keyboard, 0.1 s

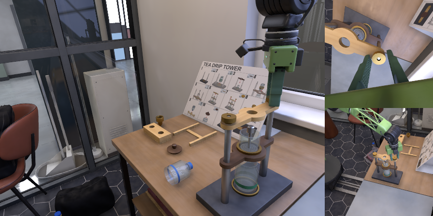R 261 194 474, 0 100 0, 33 0 94, 39. Base. Camera 445, -3 37 93, 100 8 0

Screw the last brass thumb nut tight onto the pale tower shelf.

> q9
